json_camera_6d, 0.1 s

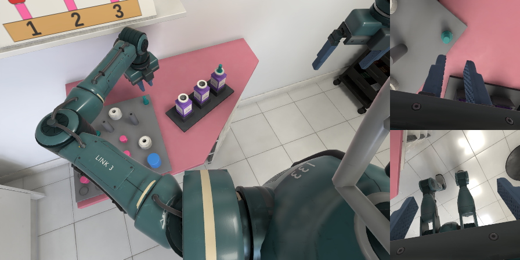R 358 -163 469, -1 44 90, 100 -3 3, 110. L -184 -168 722, -8 36 93, 72 -63 30, 26. Base. Camera 705, 1 -44 -90
{"right": {"position": [0.358, -0.163, 0.469], "rotation": [-0.037, -0.899, 0.435, 0.999, -0.029, 0.026], "gripper": 0.110}, "left": {"position": [-0.184, -0.168, 0.722], "rotation": [-0.691, -0.692, 0.210, 0.719, -0.626, 0.302], "gripper": 0.026}, "base": [0.000, 0.000, 0.000]}

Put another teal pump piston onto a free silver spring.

{"right": {"position": [0.358, -0.163, 0.469], "rotation": [-0.037, -0.899, 0.435, 0.999, -0.029, 0.025], "gripper": 0.110}, "left": {"position": [-0.207, -0.160, 0.738], "rotation": [-0.671, -0.713, 0.204, 0.736, -0.606, 0.303], "gripper": 0.026}, "base": [0.000, 0.000, 0.000]}
